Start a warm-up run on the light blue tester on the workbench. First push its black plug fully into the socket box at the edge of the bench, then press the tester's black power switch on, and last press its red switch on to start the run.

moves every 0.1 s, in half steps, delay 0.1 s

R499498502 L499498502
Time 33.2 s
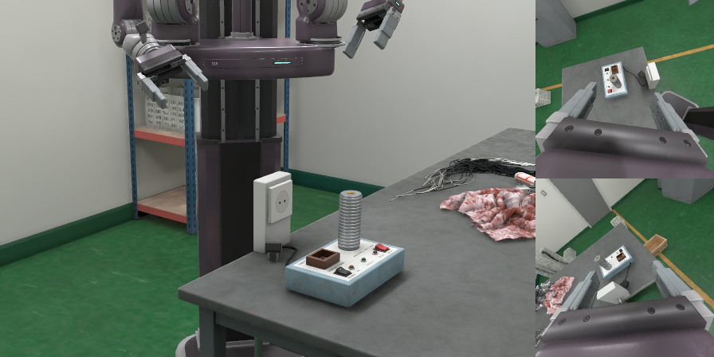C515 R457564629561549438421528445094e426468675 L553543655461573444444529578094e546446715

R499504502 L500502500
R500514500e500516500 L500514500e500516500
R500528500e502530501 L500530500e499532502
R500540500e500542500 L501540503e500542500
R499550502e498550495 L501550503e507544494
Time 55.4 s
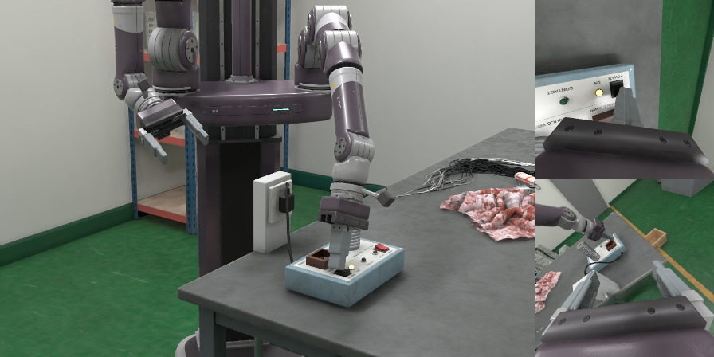C515 R457594629561549438421528445094e426498675 L535638573484590459426462445000e540544651

L544432514506508510500
L554436530506512512500
L561448544504516511500
L560464560501518507500
L555478570497518505500
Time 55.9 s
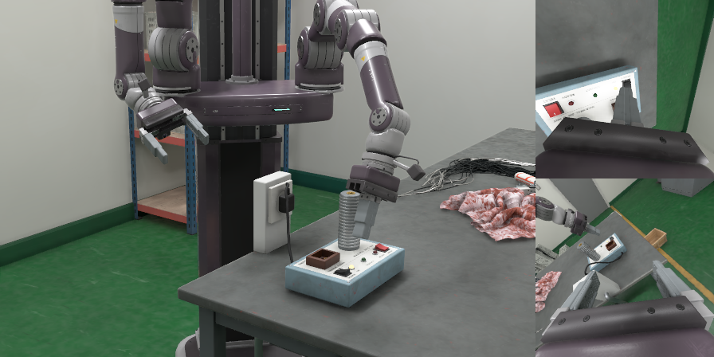C515 R457594629561549438421528445094e426498675 L546625579475590464424458450000e549532655

L547496578493518506500
L539510581489518504500e534490545
Re502502505 L527528579487514498500e522504546
L513540570486508496500
L503538550488504497500
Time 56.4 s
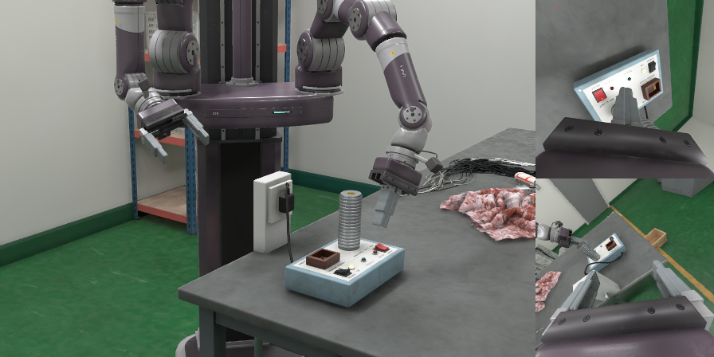C515 R457594629561549438421528445094e426498676 L558627600467585460418453467000e559527666

L494532531493502497500
L496518514
L497504505498500499500
hold
hold
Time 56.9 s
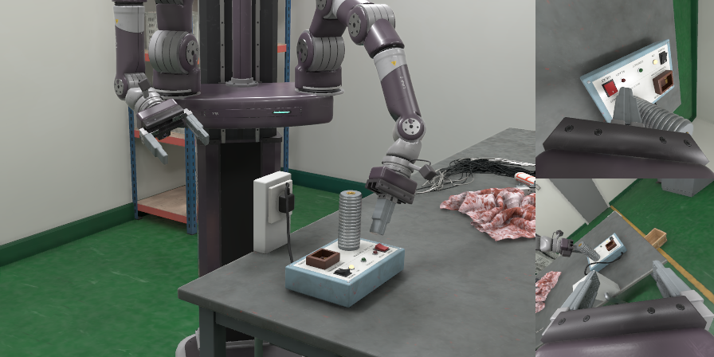C515 R457594629561549438421528445094e426498675 L558633606468584456417453470000e559530671

L500512500
L498526499
L498526499
L499520502
L499516502
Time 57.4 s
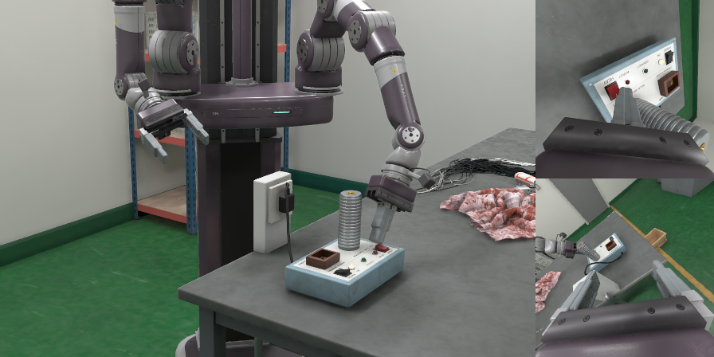C515 R457594629561549438421528445094e426498676 L558637605468584456417453470000e559534670

L501518503
L501516503
L502512501
hold
L502510501
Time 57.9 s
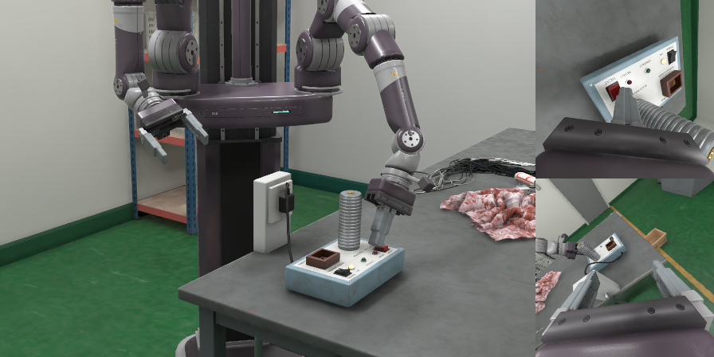C515 R457594629561549438421528445094e426498675 L558639605468583455417452471000e560536670

L502506501
L503488504
L505466503501500498516
L513436495500500500500
L518416484499500502540
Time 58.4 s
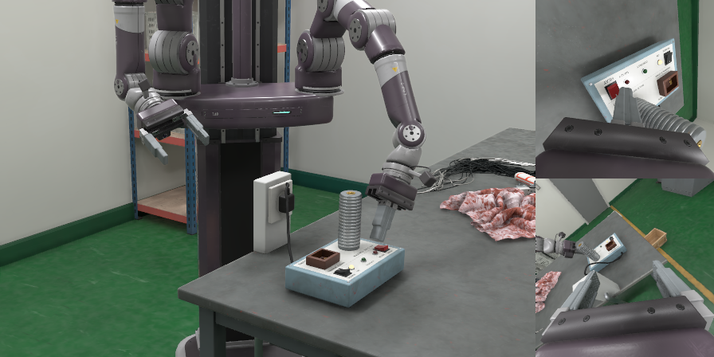C515 R457594628561549438421528445094e426498675 L559634605468584456417453471012e559533670

L527412466500500500532
L535416455500500500525
L532432456
L524450467
L512470484
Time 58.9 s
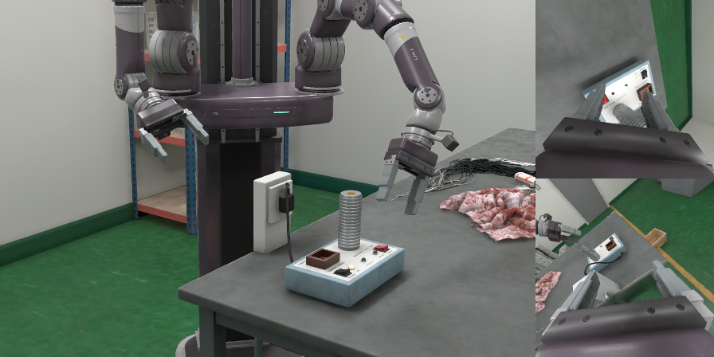C515 R457594629561549438421528445094e426498675 L566614595468584456417452471066e562521669

L504488497
hold
hold
hold
hold
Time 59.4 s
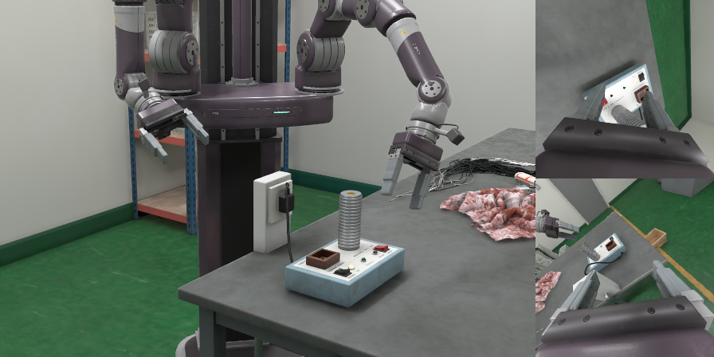C515 R457594629561549438421528445094e426498676 L567611594468583455417452471066e562520669

hold
hold
hold
hold
hold
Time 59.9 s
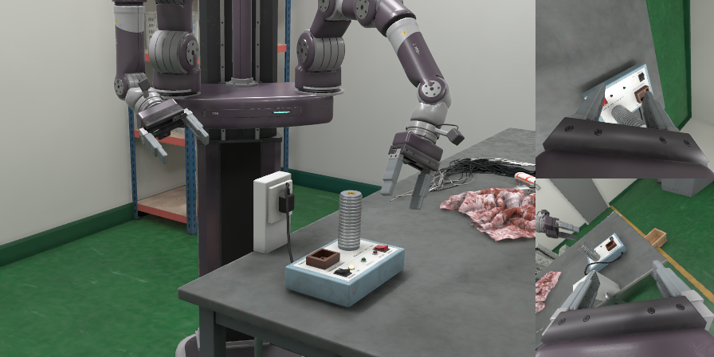C515 R457594629561549438421528445094e426498676 L567611594468583455417452471066e562520669

done
